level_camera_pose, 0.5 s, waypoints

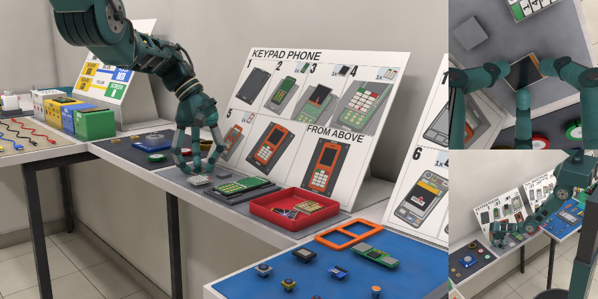R -64 294 956, 0 100 0, -93 0 38, 36, tips 0 -26 152, 25 14 152, -22 13 153. Base. Camera 310, -1 26 96, 100 2 0
R484573489500600500407500538036t500500500i500500500m500500500 B500500500

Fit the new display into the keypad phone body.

R484573489500600500407500538018t500505499i493496498m505498498
